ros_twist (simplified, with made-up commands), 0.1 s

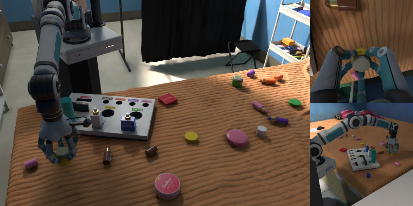R 697 -358 730, 5 -2 -100, 6 -100 2, 46, tips 0 -30 146, 29 -9 146, 18 26 146, -18 25 146, -29 -9 146. Base. Camera 1378 -502 1398, -64 49 -59, 61 79 1

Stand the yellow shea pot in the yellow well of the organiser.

twist: {linear: {x: 0.002, y: 0.003, z: 0.010}, angular: {x: 0.00, y: 0.00, z: 0.00}}
gripper: {position: 0.031}
thumb: {thumb_x: 0.000, thumb_y: 0.000, thumb_z: 0.000}
index: {index_x: 0.000, index_y: 0.000, index_z: 0.000}
middle: {middle_x: 0.000, middle_y: 0.000, middle_z: 0.000}
ring: {ring_x: 0.000, ring_y: 0.000, ring_z: 0.000}
little: {little_x: 0.000, little_y: 0.000, little_z: 0.000}
cmd_vel: {linear: {x: 0.000, y: 0.000}, angular: {z: 0.00}}
